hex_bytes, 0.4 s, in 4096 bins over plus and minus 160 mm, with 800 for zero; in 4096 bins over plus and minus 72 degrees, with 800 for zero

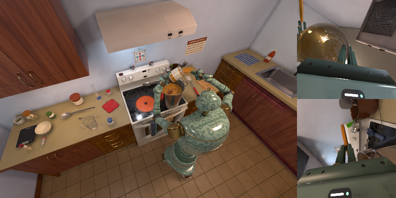R 461 874 1056, -53 26 81, 14 97 -22, 8. L 191 774 933, 61 -51 60, -62 -78 -4, 7. Base. Camera 1234, -3 79 62, 100 3 0

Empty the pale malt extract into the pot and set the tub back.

800800800800800800FFF80080D7F17E27FD7EFFFF800800800
